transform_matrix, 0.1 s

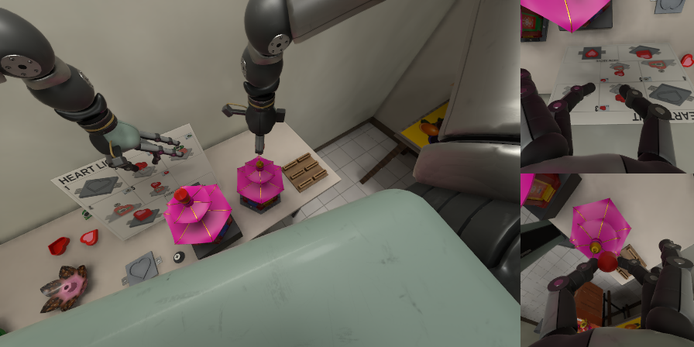R 433 -140 1078, 1 1 -100, 91 -41 0, 23, tips 0 -20 144, 23 80 144, 0 20 146, -23 78 145. L 484 194 1075, -1 0 -100, -11 99 0, 35, tips 0 27 145, 23 -103 129, 0 -26 147, -23 -102 129. Base. Head -20 60. Camera 117 -23 1489, 47 -17 -87, -34 -94 0
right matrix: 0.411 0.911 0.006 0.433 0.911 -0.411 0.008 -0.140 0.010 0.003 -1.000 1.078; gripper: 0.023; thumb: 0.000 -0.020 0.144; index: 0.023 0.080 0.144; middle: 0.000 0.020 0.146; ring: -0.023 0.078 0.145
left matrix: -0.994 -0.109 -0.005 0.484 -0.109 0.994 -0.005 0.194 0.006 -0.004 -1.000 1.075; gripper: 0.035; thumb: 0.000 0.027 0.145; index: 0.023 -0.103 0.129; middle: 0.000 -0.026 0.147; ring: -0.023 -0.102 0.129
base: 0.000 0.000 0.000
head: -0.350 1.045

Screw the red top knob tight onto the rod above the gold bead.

right matrix: 0.401 0.916 -0.002 0.423 0.916 -0.401 0.013 -0.140 0.011 -0.007 -1.000 1.071; gripper: 0.008; thumb: 0.000 0.000 0.136; middle: 0.000 -0.010 0.131
left matrix: -0.994 -0.109 -0.006 0.485 -0.109 0.994 -0.005 0.194 0.006 -0.005 -1.000 1.075; ring: -0.023 -0.103 0.129
